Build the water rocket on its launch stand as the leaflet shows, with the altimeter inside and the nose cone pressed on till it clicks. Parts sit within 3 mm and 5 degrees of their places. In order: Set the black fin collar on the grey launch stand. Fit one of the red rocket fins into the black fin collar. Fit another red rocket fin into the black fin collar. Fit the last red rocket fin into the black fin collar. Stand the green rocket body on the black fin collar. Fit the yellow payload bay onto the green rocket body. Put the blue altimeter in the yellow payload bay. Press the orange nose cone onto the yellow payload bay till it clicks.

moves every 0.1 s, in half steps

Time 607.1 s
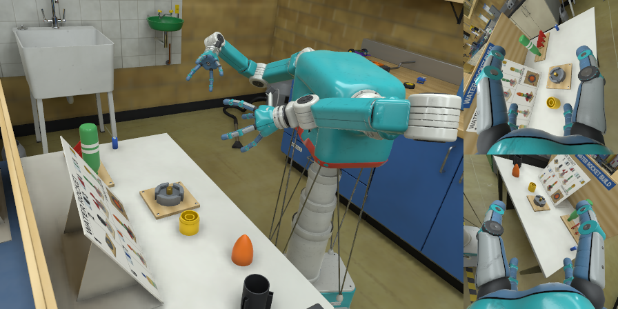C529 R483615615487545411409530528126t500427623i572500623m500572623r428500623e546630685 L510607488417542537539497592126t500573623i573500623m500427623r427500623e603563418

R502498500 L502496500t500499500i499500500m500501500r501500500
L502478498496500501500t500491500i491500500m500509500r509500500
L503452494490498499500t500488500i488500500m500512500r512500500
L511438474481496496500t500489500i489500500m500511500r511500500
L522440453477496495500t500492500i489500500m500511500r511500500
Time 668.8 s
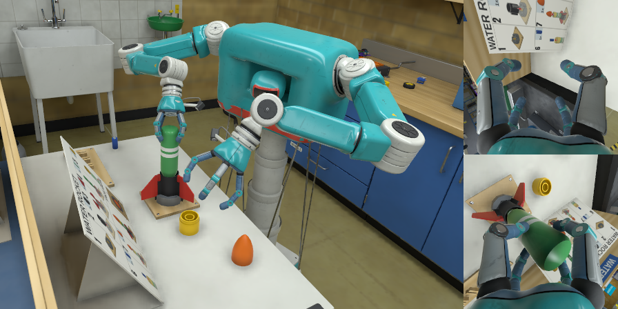C529 R463630502504583445435460435054t500467622i534500622m500534623r467500623e419596589 L494612414447577465507545589082t500548623i547500623m500452623r453500623e594584428

R500526502
R500526502
R500522502
R502520502
R502512500
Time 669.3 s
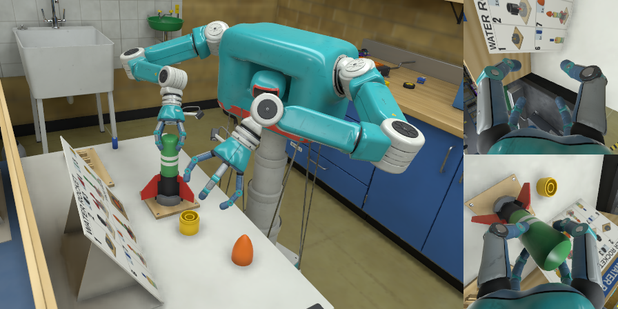C529 R464637502504583445435460435054t500467622i534500622m500534623r467500623e420600591 L494612414447577465506545589082t500548623i547500623m500452623r453500623e594584428

hold
hold
R500500502t500510497i486499496m500485496r515499496 L500510514500504500500t500501500i502500500m500499500r498500500
R500502502t500503499i495500499m500495499r505500499 L498524529502508500500
R500500502t500499500i501500500m500501500r499500500 L496540543502512498500
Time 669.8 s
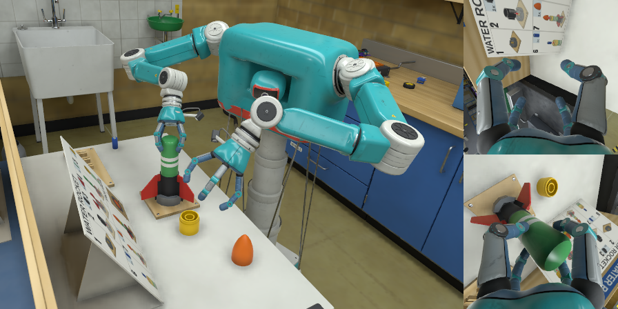C529 R464638502504583444435460435055t500467622i534500622m500535623r466500623e420600591 L494615417446577467509545589083t500548623i548500623m500452623r452500623e594586428

R500494502t500498500i502500500m500502500r498500500 L493548553502516498500t500501500
R500468502t500497500i503500500m500503500r497500500 L494554559502520498500
R502436500t500496500i504500500m500504500r496500500 L494556563501522496500
R498406502t500491500i508500500m500508500r491500500 L494556563501524496500
R489394509 L492556566501526496500
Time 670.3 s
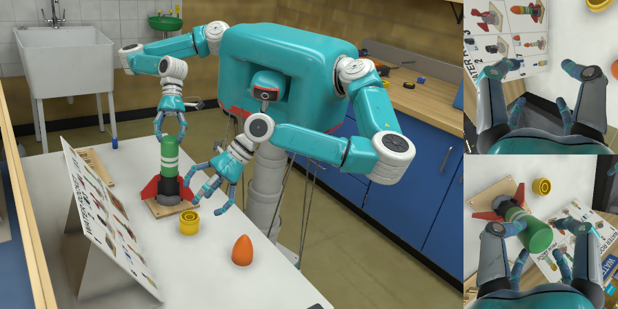C529 R463626502504583445435460435065t500461623i539500623m500540623r461500623e418594589 L492631433443579478527543586084t500549623i549500623m500452623r451500623e593594430

R455422526e481438541 L492554566501526496500
R419464541 L493550568501526496500
R402504549498512498500 L493548570501526496500
R400530551496526499500 L493548571501526496500
R401544547494544501500 L493546570501524496500
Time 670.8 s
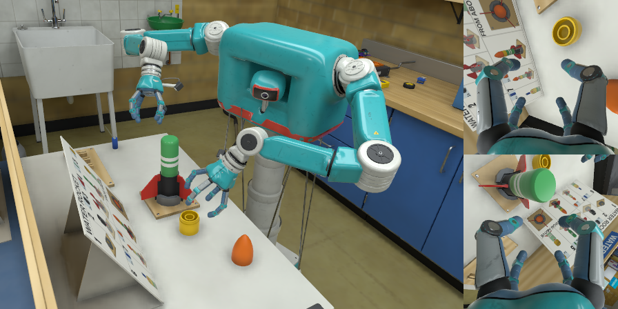C529 R442619513499582443429460442075t500456623i544500623m500544623r456500623e416584609 L489646451443582493549540577084t500549623i549500623m500452623r451500623e589601433

R403548543492560501500 L492544566499522496500
R402550541492568501500 L493542557499518496500
R404552537492570503500 L494538547500514498500
R405554533493566505500 L496532531500510500500
R407556530493556505500 L500526518500506500500
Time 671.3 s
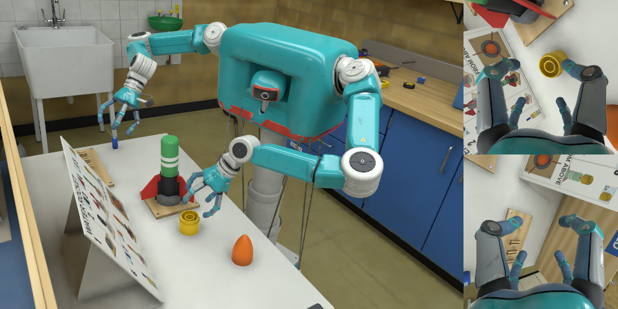C529 R415634523464578449410456496076t500455623i544500623m500544623r455500623e420592621 L487657465445584502562539568084t500549623i549500623m500452623r451500623e584608437

R409554528494536503500e510520515 L501514510
R417548525498516502500
R434536521
R455528514
R477514509500500500500
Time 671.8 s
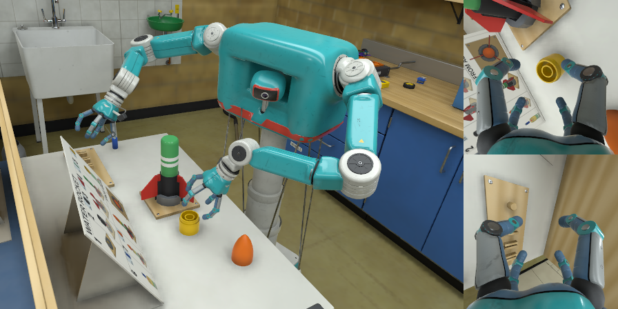C529 R394646529454577455412454512076t500455623i544500623m500544623r455500623e422595625 L487660466445584503563539567084t500549623i549500623m500452623r451500623e583609437

hold
hold
R502496500
hold
hold
L486508500
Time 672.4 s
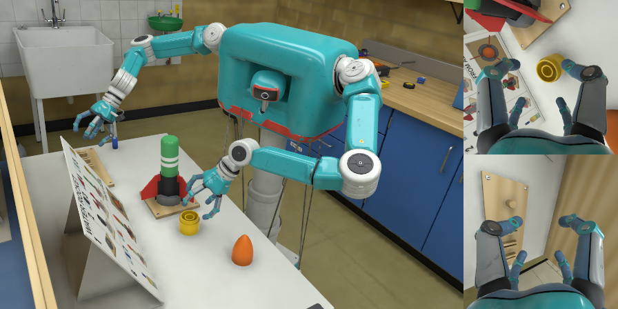C529 R393647530454577455412454512076t500455623i544500623m500544623r455500623e422595625 L487660466445584503563539567084t500549623i549500623m500452623r451500623e583609437

L474520499
L478534501
L490542501
L500546502
L502542502500500500500
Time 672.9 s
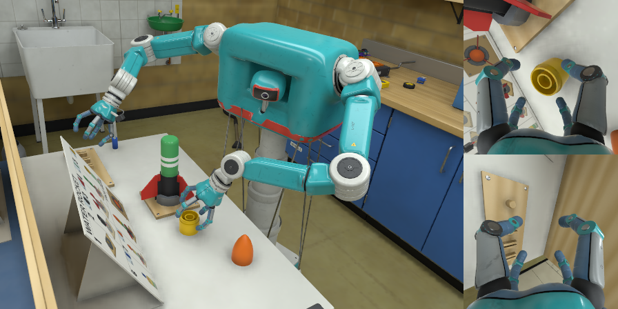C529 R394647530454577455412454512076t500455623i544500623m500544623r455500623e422595625 L483671466445584503563539567084t500549623i549500623m500452623r451500623e580614441

L500536502
L500530500
L502516500
hold
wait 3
Lt500495500i495500500m500505500r505500500
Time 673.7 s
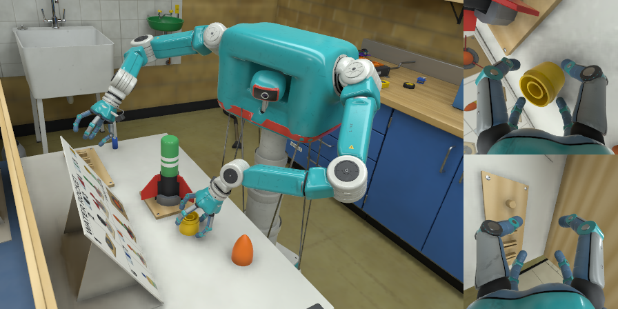C529 R393647530454577455412454512076t500455623i544500623m500544623r455500623e422595625 L483676466445584503563539567084t500549623i549500623m500452623r451500623e580617443

hold
Lt500495500i495500500m500505500r505500500
Lt500495500i495500500m500505500r505500500
Lt500495500i495500500m500505500r505500500
Lt500495500i495500500m500505500r505500500
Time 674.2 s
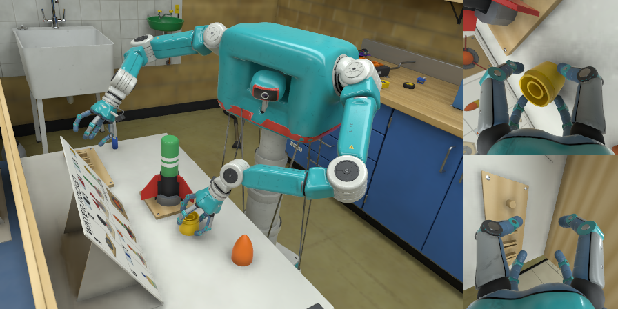C529 R393647530454577455412454512076t500455623i544500623m500544623r455500623e422595625 L483676466445584503563539567068t500541623i541500623m500459623r459500623e580617443

Lt500495500i495500500m500505500r505500500
Lt500495500i495500500m500505500r505500500
Lt500495500i495500500m500505500r505500500
Lt500495500i495500500m500505500r505500500
Lt500501500i499500500m500499500r500500501
Lt500495498i493500498m500508498r508500498
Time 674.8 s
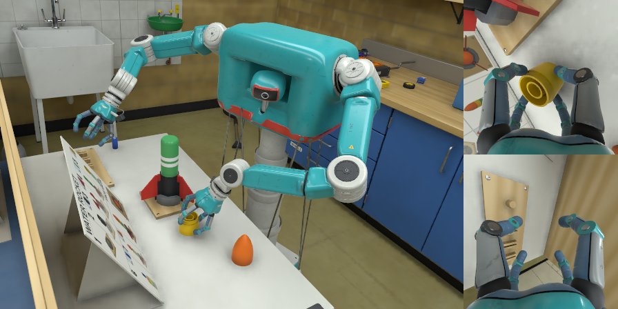C529 R393647530454577455412454512076t500455623i544500623m500544623r455500623e422595625 L483676466445584503563539567060t500536623i536500623m500463623r463500624e580617443

Lt500489497i485500496m500516496r516500496
Lt500484496i479500494m500522494r522500493
L500482502
L500456502t500486496m500520494
L497424504
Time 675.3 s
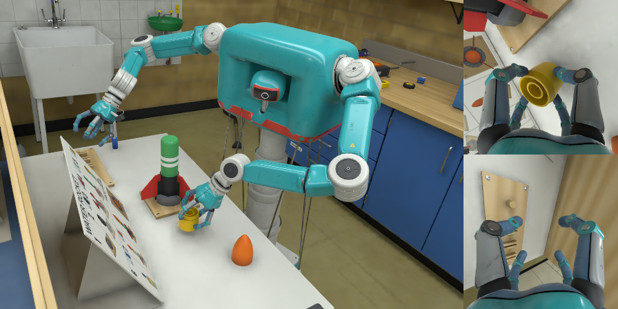C529 R393647530454577455412454512076t500455623i544500623m500544623r455500623e422595625 L483670466445584503563539568055t500534623i534500623m500465623r465500623e580615441

L493400507
L486388514e477456481
L481384521500502500500e468454486
L475386527500506500500
L470390532500506500500
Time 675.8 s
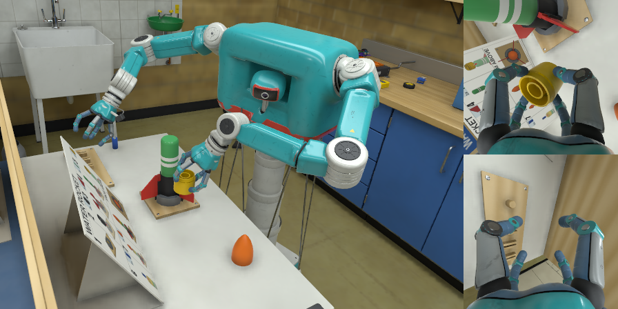C529 R393647530454577455412454512076t500455623i544500623m500544623r455500623e422595625 L478640471445584504564539566055t500534623i534500623m500465623r465500623e573602437

L465394539500506500500
L462396547500506500500
L463402555500506500500
L462412567500506500500
L466432579500504500500
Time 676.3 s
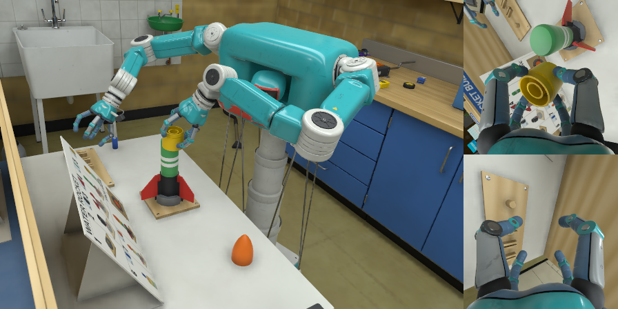C529 R393647530454577455412454512076t500455623i544500623m500544623r455500623e422595625 L467615487446584507568539562055t500534623i534500623m500465623r465500623e555587440

L469460589500504500500
L478490576e449500539
L490518544500502500500
L498526518
L501514504
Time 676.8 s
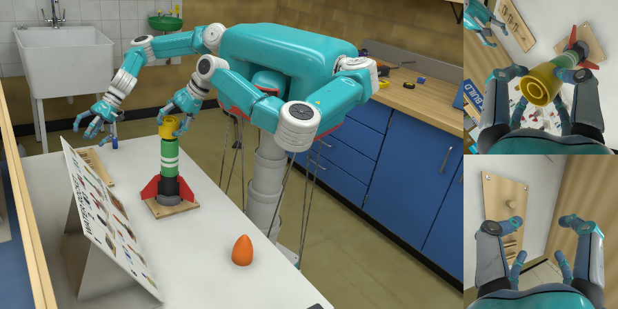C529 R394647529454577455412454512076t500455623i544500623m500544623r455500623e422595625 L463616500446584508569538561055t500534623i534500623m500465623r465500623e544586448

L500502502
hold
hold
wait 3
L504498501
L506502499497500496500
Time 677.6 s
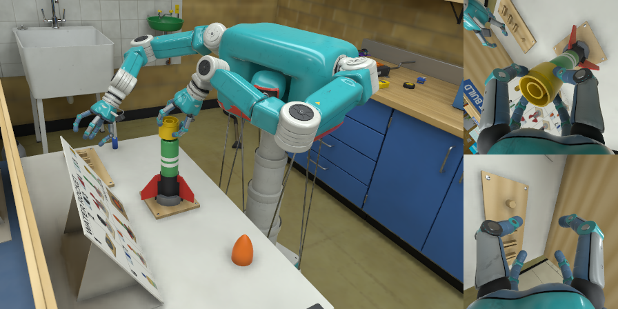C529 R393647530454577455412454512076t500455623i544500623m500544623r455500623e422595625 L464616500446584508569538561055t500534623i534500623m500465623r465500623e544587448

L506504499
L504504501500500498500
L502504502
L502506502
L502508502
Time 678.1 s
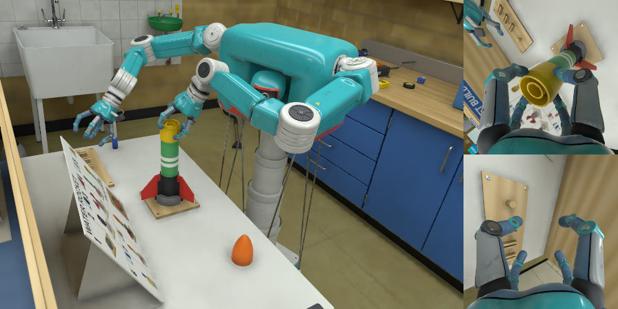C529 R393647530454577455412454512076t500455623i544500623m500544623r455500623e422595625 L464619500448585508570538561055t500534623i534500623m500465623r465500623e544587448

L500508502
L500508502
L502508502
L502508500
L502508500
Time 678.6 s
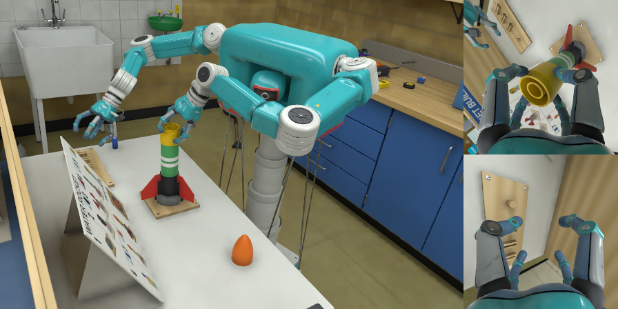C529 R393647530454577455412454512076t500455623i544500623m500544623r455500623e422595625 L464622500448585508570537561055t500534623i534500623m500465623r465500623e545589448

L502508502
L500508502
L500508502
L502508502
L502506502
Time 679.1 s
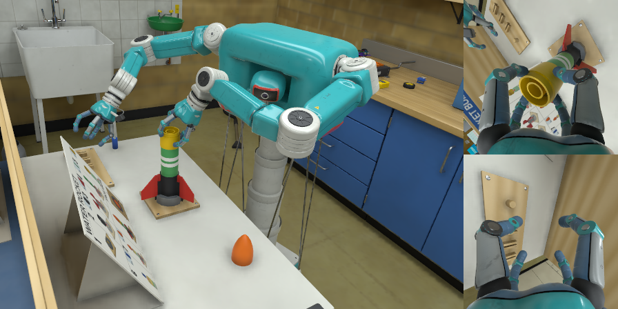C529 R393647530454577455412454512076t500455623i544500623m500544623r455500623e422595625 L464625500448585508570538561055t500534623i534500623m500465623r465500623e545590448

L500506500
L500506500
L502506500
L502498500
hold
